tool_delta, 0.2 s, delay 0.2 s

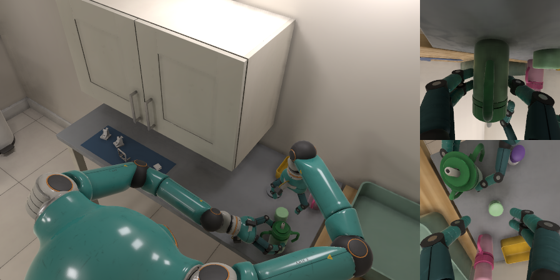R 283 928 665, 0 100 0, -65 0 76, 68, tips 0 -43 145, 12 42 146, -12 42 146. L 253 1002 578, 94 33 -5, 6 -1 100, 50, tips 0 35 145, 12 -33 146, -12 -31 146. Base. Camera 1063, 2 70 72, 100 -3 0

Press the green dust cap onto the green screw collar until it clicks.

R477518553500500512501t500499500i500501500m500501500 L500500500500500500485t500469490i500525494m500524493 B500500500
